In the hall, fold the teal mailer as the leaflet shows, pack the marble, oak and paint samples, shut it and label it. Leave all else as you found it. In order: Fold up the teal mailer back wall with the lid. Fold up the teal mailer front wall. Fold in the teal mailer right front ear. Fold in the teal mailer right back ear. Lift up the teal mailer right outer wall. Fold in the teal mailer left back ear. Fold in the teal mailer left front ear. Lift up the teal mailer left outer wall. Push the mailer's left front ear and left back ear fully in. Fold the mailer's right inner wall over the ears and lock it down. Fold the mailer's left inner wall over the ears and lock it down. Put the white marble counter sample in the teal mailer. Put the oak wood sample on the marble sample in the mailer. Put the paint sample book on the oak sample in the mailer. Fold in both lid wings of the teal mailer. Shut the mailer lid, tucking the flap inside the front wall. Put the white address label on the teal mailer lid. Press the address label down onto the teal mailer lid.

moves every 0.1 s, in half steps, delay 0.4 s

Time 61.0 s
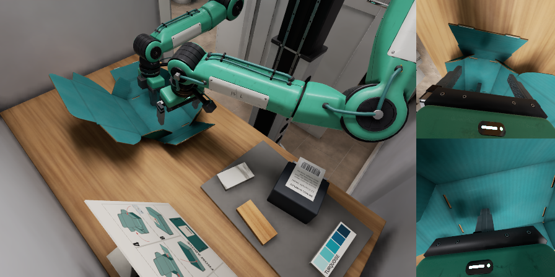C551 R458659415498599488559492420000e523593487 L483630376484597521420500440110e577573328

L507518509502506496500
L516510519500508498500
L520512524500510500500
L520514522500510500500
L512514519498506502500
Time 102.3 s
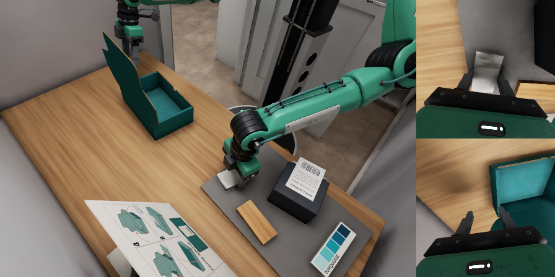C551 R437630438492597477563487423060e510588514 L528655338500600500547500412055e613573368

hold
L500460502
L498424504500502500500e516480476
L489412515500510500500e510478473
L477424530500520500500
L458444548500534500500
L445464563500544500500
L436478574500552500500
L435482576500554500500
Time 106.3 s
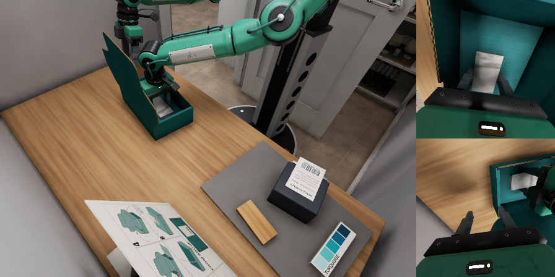C551 R437630438493597477563487423060e510588514 L463657409500600500421500439055e550568400

hold
L502498502500500500516
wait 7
L504488500
L504456500
L508424497
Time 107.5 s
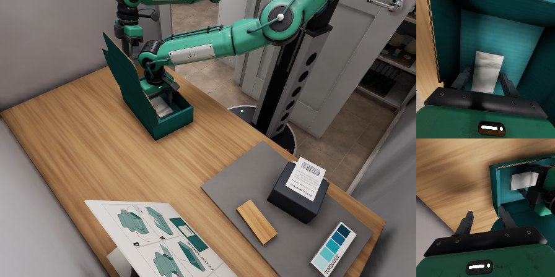C551 R437630438493597477563487423060e510588514 L463657409500600500421500439071e550568400

L513404493
L522402482
L539414460
L556436435
L571458415
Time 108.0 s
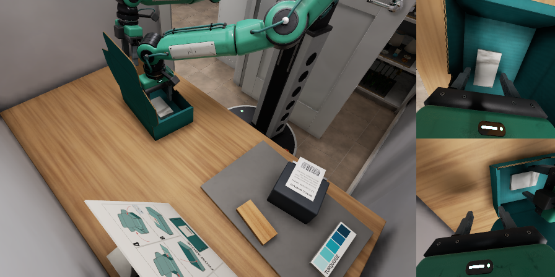C551 R437630438493597477563487423060e510588514 L464646409500600500421500439071e555568392

L578474403500500498503
L579488398500502498500
L577498397500502500504
L575500397500502500500
L573502397500502500506
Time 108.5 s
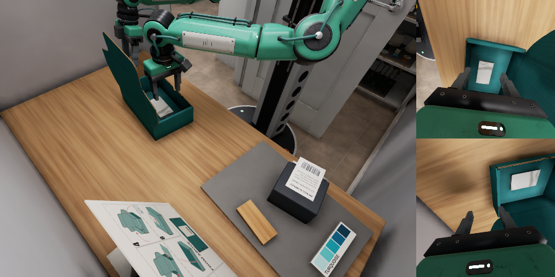C551 R437630438493597477563487423060e510588514 L477628394499600500421499439071e571567374

L573502397
L575502395500502498500
L575502395e560468456
L575502397500502500503
L573502397500502500500
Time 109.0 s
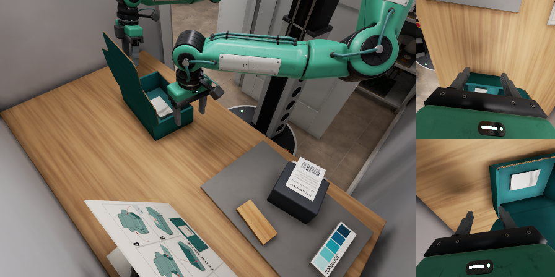C551 R437630438492597477563487423060e510588514 L495628369499600500420499440077e588565362

L573502397500502500500
L573502397500502500500
L573502397500502500503
L573502397500502500500
L573500397
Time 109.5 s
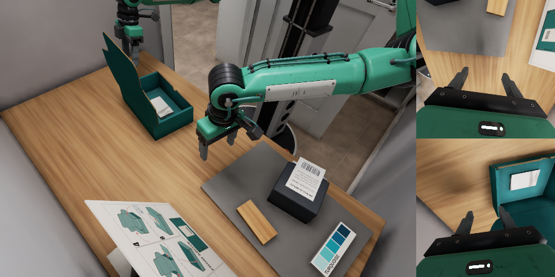C551 R437630438492597477563487423060e510588514 L516630338500600500419500442080e609556350

L573500397498502500500
L566500408498502500500
L541500446
L513498485
hold
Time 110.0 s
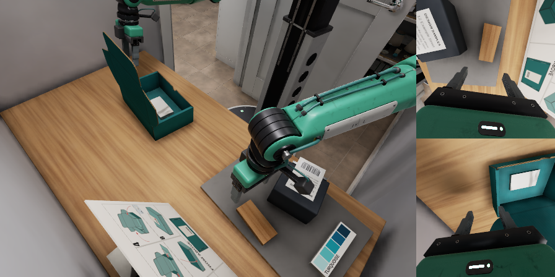C551 R438630438492597477563487423060e510588514 L536631310500600501418500443083e619549346

hold
hold
L500504504
L497542506
L493580511500502500500
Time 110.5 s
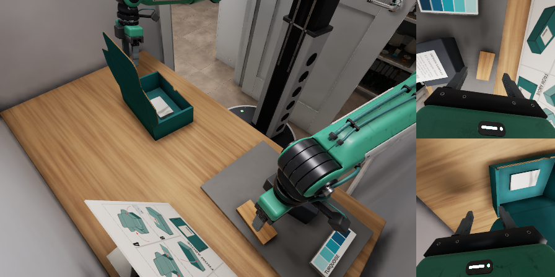C551 R437630438492597477563487423060e510588514 L543631299500600500417500444083e620548345

L491590515
L495578510
L499558506
L500540504
L500520504
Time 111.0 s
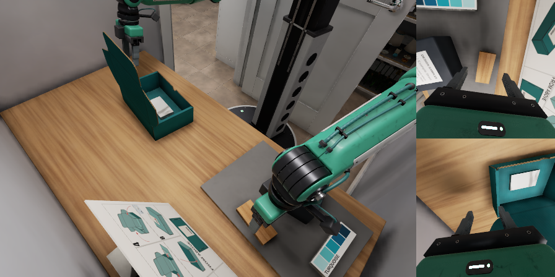C551 R438630438492597477563487423060e510588514 L542643301500600501417500445083e614553348

hold
hold
L500496502500500500460
L500496502500500500460
L500496502500500500460
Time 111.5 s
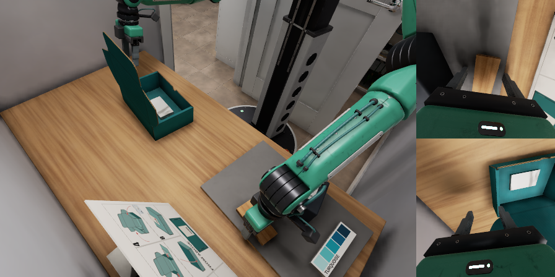C551 R438630438492597477563487423060e510588514 L541655301500600500417500445083e608557352

L500496504498500500460
L500496504498500500490
L500498504500500500490
L502498502500500500490
hold
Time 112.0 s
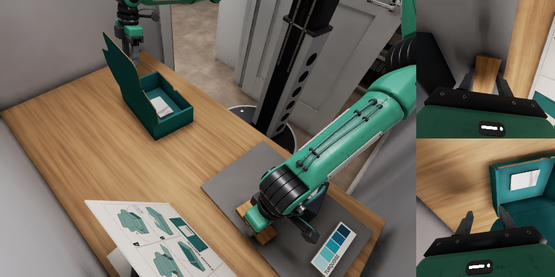C551 R438630438492597477563487423060e510588514 L541655301500600500417500445049e608557352

hold
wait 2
L500460502
L500422502
L500398504
L497394510e536458471
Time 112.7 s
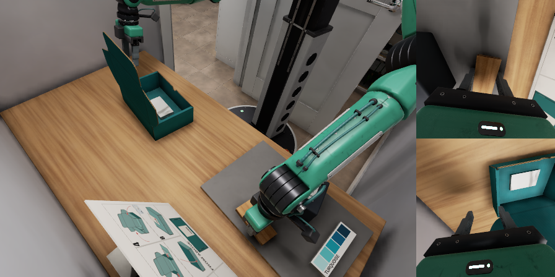C551 R437630438492597477563487423060e510588514 L541655301500600500417500445049e608557352

L484406526
L470428545502498500500
L452460573
L440482590
L433496602500498500500
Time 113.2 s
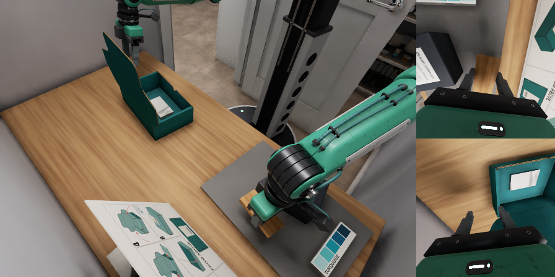C551 R438630438492597477563487423060e510588514 L541637302500600499417499445049e618550346

L433496602
L433496602500498500500
L433498602
L431498605500498500500
L431498605500498500500
